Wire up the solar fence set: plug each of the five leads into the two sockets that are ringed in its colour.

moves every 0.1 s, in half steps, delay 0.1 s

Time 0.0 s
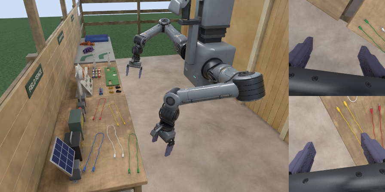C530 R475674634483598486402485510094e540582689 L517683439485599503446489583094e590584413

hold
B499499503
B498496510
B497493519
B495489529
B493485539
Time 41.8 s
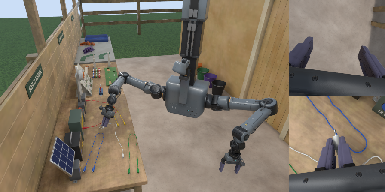C530 R415750572466584458420497560012e454689675 L636779481489599489401489503094e699680527

R452510604502536502500
R452508604502538502500
R452508606502538502500
R452508606502538500500e534488528
R452508604504538501500
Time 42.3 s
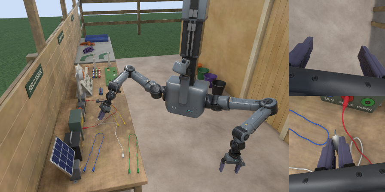C530 R401753601452584474446495584012e466682686 L636779481489599489401489503094e699680527

R452510604502536500500
R451512601502534500500
R442520594502530500500
R434530578502522502500
R435542552502514502500e478518488
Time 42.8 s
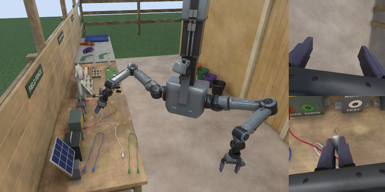C530 R386757629447584491475494597012e469680689 L636779481489599489401489503094e699680527

R439548528502508500500e467526480
R450540510
R465528500
R484516497
hold
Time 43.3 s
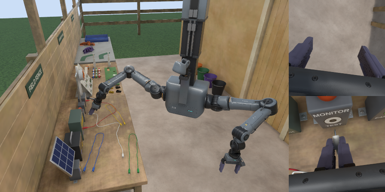C530 R372767634446584495480493598012e463685684 L636779481489599489401489503094e699680527

hold
hold
hold
R488498498
R478498496
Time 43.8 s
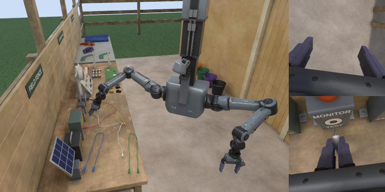C530 R371767634446584495480493598012e462685684 L636779481489599489401489503094e699680527

R475496494500500502500
R475494494
R476494496499500504500
R470490495497500506500
R468490495497500506500
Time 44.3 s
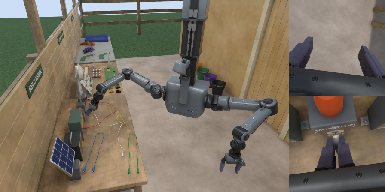C530 R366767633446584494480494598012e459686681 L637779481489599489401489503094e699680527

R464488494
R466486494499502508500
hold
hold
R471486493
R473488491
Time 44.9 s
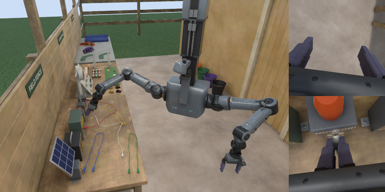C530 R366767633446584495480493598012e458687680 L637778481489599489401490503094e699680527

R471486491496500512500
R469486491
hold
hold
R473486491
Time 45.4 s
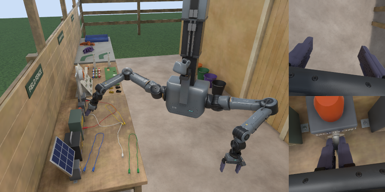C530 R365767633445583495481493598012e458687680 L637778481489599489401490503094e699680527

hold
R475486492
R483490495499500506500
R490494496500500502500
R496498499500500500500
R502500500500498498500
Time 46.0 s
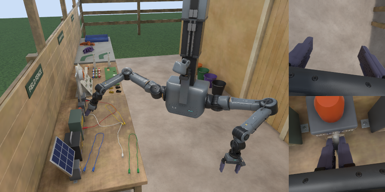C530 R365767633445584495481493598012e458687680 L636779481489599489401489503094e699680527

R504502501
hold
hold
hold
R504502501500500498516
hold
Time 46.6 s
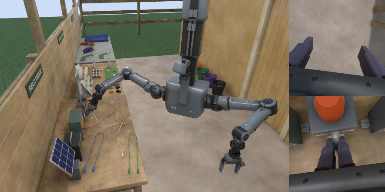C530 R365767633446584495480493598012e459686680 L636779481489599489401489503094e699680527

hold
hold
hold
hold
R506490501
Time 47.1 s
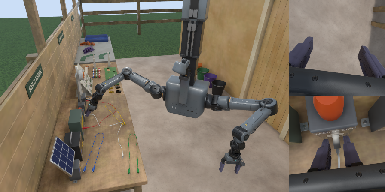C530 R365767633446584495480493598028e459686680 L636779481489599489401489503094e699680527

R518476503
R530460503e523490522
R545448499
R558448481500494500500
R566462454500488500500
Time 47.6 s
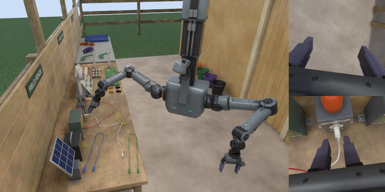C530 R375756632446584494478493597028e465682686 L636779481489599489401489503094e699680527

R570478433498480500500
R566494418498470500500
R561502417498466500500e501508504
R556504420498464500500
R553504424498462500500
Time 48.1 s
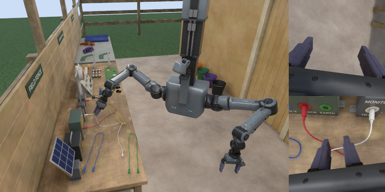C530 R393754611449584478453494588028e467682688 L636779481489599489401489503094e699680527

R553504424498462500500
R553504424496464499500
R555504424496464499500
R555504424496462499500e484516489
R553504426498462500500e478522486
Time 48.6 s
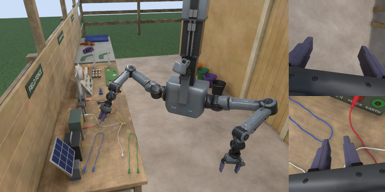C530 R409755590461583460425496566028e464684686 L636779481489599489401489503094e699680527

R553504424498464500500e475516482
R555504424496464499500e474514475
R555504426496464499500
R553502426498464500500
R553504424498464500500
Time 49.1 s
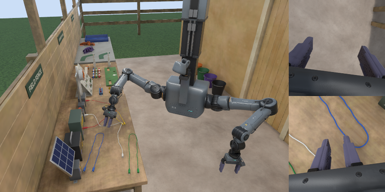C530 R424756569477582447407497536028e456689678 L636779481489599489401489503094e699680527

R553504424498464498500
R555504424498462498500
R555506426498464500500
R555510424496466497500
R560516421496466497500
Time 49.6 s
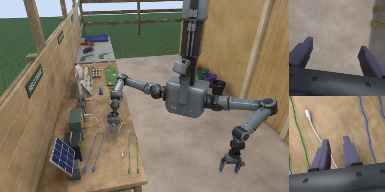C530 R440758548498581441400499502028e446698663 L636779481489599489401489503094e699680527

R562524421498472500500
R559530425500480500500
R549530439500488500500
R534524457
R518516477500498500500
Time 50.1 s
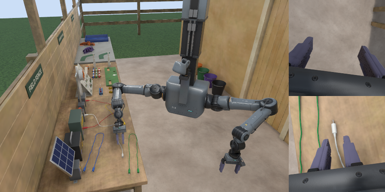C530 R454765530509580441401499485028e439709645 L636779481489599489401489503094e699680527

R507506493
hold
hold
R500500500
R501506494
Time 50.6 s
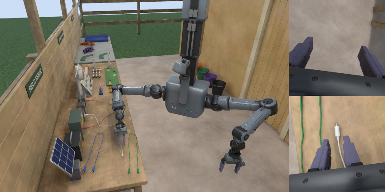C530 R455766529509580441401499484028e439710643 L636779481489599489401489503094e699680527

R503514484500502500500
R502526474500504500500
R504538466500506500500e496516465
R503542468e497518469
R502534476498502500500
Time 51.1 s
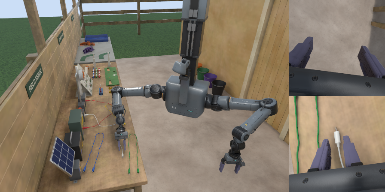C530 R456773522507580441401499487028e438714636 L636779481489599489401489503094e699680527

R502530486500502500500
R501524492500502500500
R501516494
hold
hold
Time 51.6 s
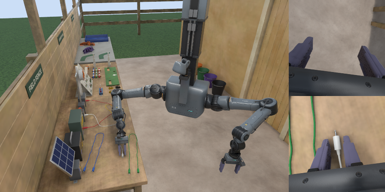C530 R457779520507580441401500488028e439717634 L636779481489599489401489503094e699680527

R500500502500500500472
hold
hold
hold
hold
hold
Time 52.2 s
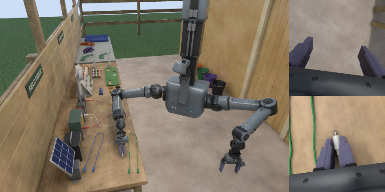C530 R457779520507580441401500488012e439717634 L636779481489599489401489503094e699680527

R500496500
R500482502
R497464504500504500500
R494456509500514500500
R493458515500522500500
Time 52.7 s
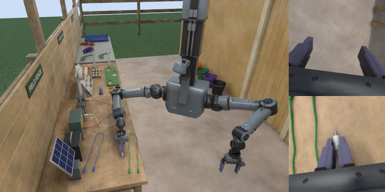C530 R456774521505580441400500491012e438715635 L636779481489599489401489503094e699680527

R495468519500520500500
R493476517500514500500
R496488510
hold
R500500500
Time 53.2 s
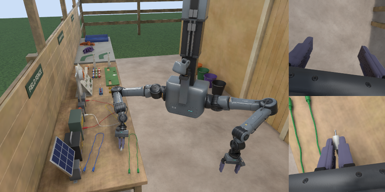C530 R455767525497580440400500504012e438713638 L636779481489599489401489503094e699680527

hold
R498498502
R494484511
R488466524500502500500
R479448543
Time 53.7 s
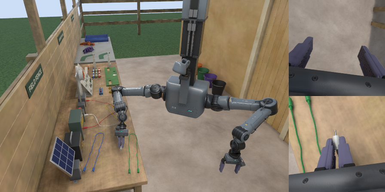C530 R453763527497580440400500505012e439710641 L636779481489599489401489503094e699680527

R470436558502504500500
R463436573502508502500
R462448583500512502500
R461464591500514502500
R458480596502516502500
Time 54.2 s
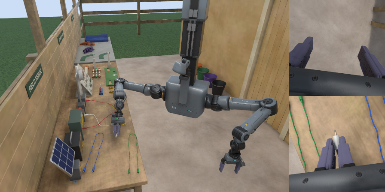C530 R443748548490580441401498514012e445698662 L636779481489599489401489503094e699680527

R457494598502520502500e558462593
R457502600502522502500
R457504600501524504500
R457506602501524504500
R455506602502524502500
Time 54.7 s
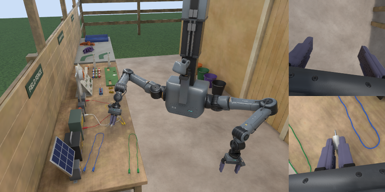C530 R431748576476580446406495534012e464688686 L636779481489599489401489503094e699680527

R455504600502524502500
R455504600501524504500
R457506602501524504500e568498544
R457506602502524502500
R457506602504524503500
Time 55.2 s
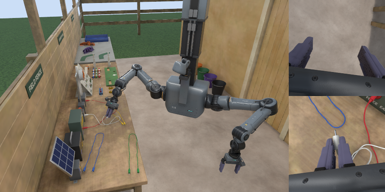C530 R418750604462580454417492555012e483685700 L636779481489599489401489503094e699680527

R455504602503524505500
R455504602503524505500
R456506604504524503500e542502517
R457506602504524503500
R455504602502524502500
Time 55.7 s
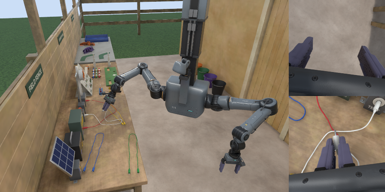C530 R405751633450580466432488572012e495684705 L636779481489599489401489503094e699680527

R455504602504524503500
R457504602504524503500e517506507
R457506602504524503500e511518508
R457506602504524503500e503518505
R457506602504524503500e500510502
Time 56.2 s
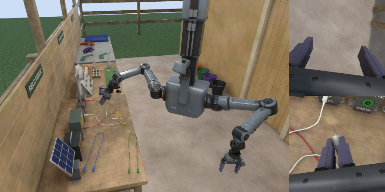C530 R393753661442579481450485585012e499687707 L636779481489599489401489503094e699680527

R455504602504524503500e494502499
R455504602504524501500e485500495
R455504602504524501500
R457504602504522501500
R457504602504518501500
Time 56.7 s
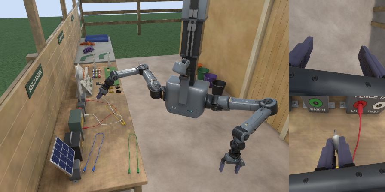C530 R380754690439579496470482594012e495687705 L636779481489599489401489503094e699680527

R453508598504516503500
R445518588504512503500
R437530575502508500500e437528477
R435540548502506500500
R439544522
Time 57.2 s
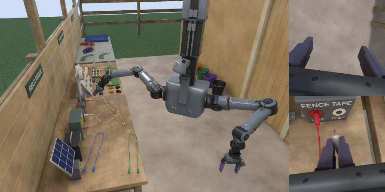C530 R364761712439579504480480596012e480692699 L636779481489599489401489503094e699680527

R454538507
R467528501
R482516499
hold
hold
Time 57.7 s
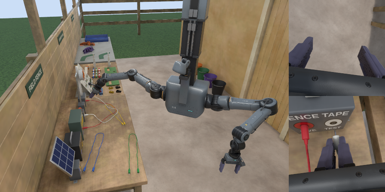C530 R356767713438579505481479596012e471696694 L636779481489599489401489503094e699680527

hold
R490500496
R481500495
R479498492
R481496493500500502500
R481496495
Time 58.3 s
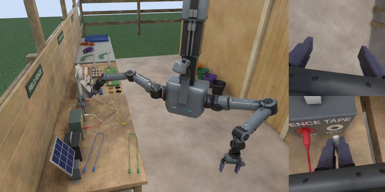C530 R352767711438579504480479596012e467697691 L636779481489599489401489503094e699680527

R477494492499498506500
R473492489
R474492488497498506500
R468490485
R462490484499496508500
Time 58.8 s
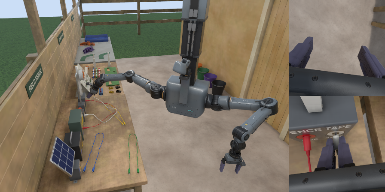C530 R350767711438578504481480596012e464697688 L637778481489599489401490503094e699680527

R462488484
hold
hold
hold
R480492488499498506500
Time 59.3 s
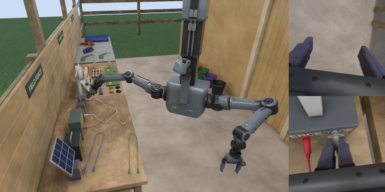C530 R349767711438578504481479596012e463698687 L637778481489599489401490503094e699680527

R489494494499498504500
R498498498498500500500
R504502501
R504502501500500500500
R504502501
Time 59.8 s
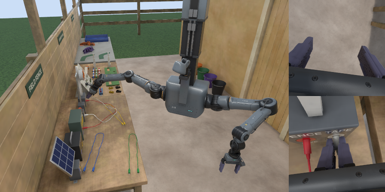C530 R349767711438578505481479596012e464698688 L636779481489599489401489502094e699680527

R504502501500500498500
hold
R506502501500500498516
hold
hold
R506502503
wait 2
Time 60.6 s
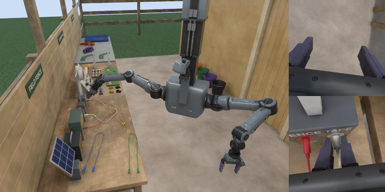C530 R350767711439579505481479596028e464697689 L636779481489599489401489503094e699680527

R500496500
R510484502
R524470502
R538454502e543472532
R544442489e555470536
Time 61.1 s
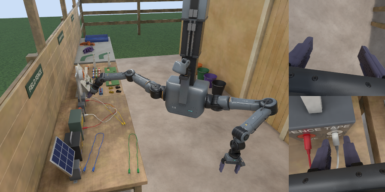C530 R353762712439579505481479596028e470693693 L636779481489599489401489503094e699680527

R546450457498496500500
R541468424498494500500
R533488402498492498500
R526500395498488498500
R522502392498486500500e509500506
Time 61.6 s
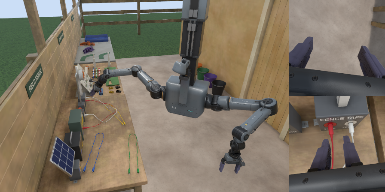C530 R365753694439579501476480595028e481687699 L636779481489599489401489503094e699680527

R522502394496484499500e505506505
R524504392496480497500e502506502
R524504392496478497500
R522502392496476497500
R522502392496476497500
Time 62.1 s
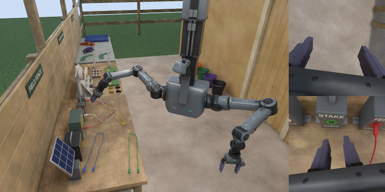C530 R371754664441580488459483590028e481688699 L636779481489599489401489503094e699680527

R522504392496476497500e481508491
R522504392496476497500e476510488
R524502392496478497500e474508486
R524502392496478497500
R522502392496476497500
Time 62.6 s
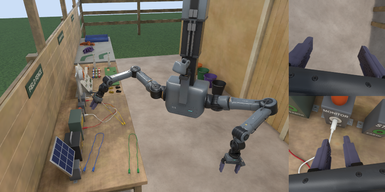C530 R378754634447581474440486579028e474690695 L636779481489599489401489503094e699680527

R522502394496476497500
R522502392496478497500e460510471
R524504394499478496500e455516466
R524502394499476496500
R522502392498478498500
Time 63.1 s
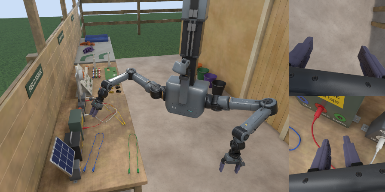C530 R385755605457581461423490564028e463692686 L636779481489599489401489503094e699679527

R522502394498478498500
R524502394498478498500
R524502394497478495500
R522502394497476495500
R522504394498476498500
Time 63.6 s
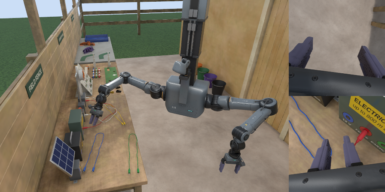C530 R391756578467582452412493548028e452695674 L636779481489599489401489503094e699680527

R524502394498478498500
R524502394499478496500
R522502394499478496500
R522502394500478498500
R523502396500480498500
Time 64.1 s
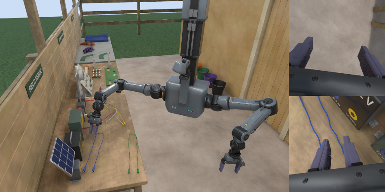C530 R399757546483582445403497525028e440705648 L636779481489599489401489503094e699680527

R523504396498482498500
R523508396500484498500e488516403
R523512396500486498500e494510402
R523518398500490498500
R522528406500492498500
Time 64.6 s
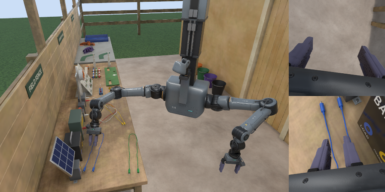C530 R406759517494582444400499509028e438710620 L636779481489599489401489503094e699680527

R520530416
R516526438
R511520461
R505510483
R501504496
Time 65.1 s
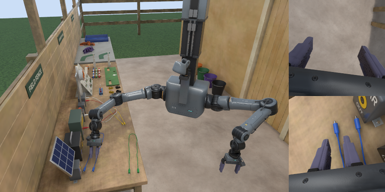C530 R410766499496582444400500507028e440712606 L636779481489599489401489503094e699680527

R500500500500498500500
hold
R500500500
R500502500
R500510490
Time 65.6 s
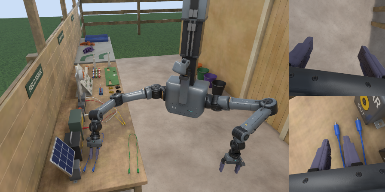C530 R410766499497582444400500506028e440712606 L636779481489599489401489503094e699680527

R498520477
R497532467500498500500
R498540461500496500500
R497540469
R497534479498498502500
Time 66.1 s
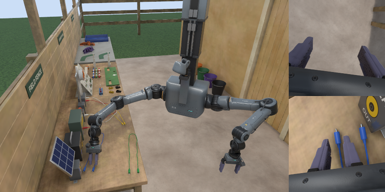C530 R410774490498583444400500504028e444715596 L636779481489599489401489503094e699680527

R498528488
R499520494500500500500
R501510496
hold
hold
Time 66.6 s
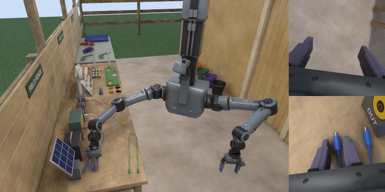C530 R410779488498582443400500503028e445717594 L636779481489599489401489503094e699680527

R500500502500500500472
hold
hold
hold
hold
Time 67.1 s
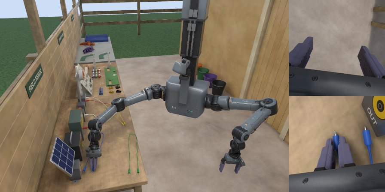C530 R410779489498582443400500503012e445717594 L636779481489599489401489503094e699680527

hold
R500496500
R500482502500502500500
R501464504500504500500
R500456512500514500500
R497456518500522500500
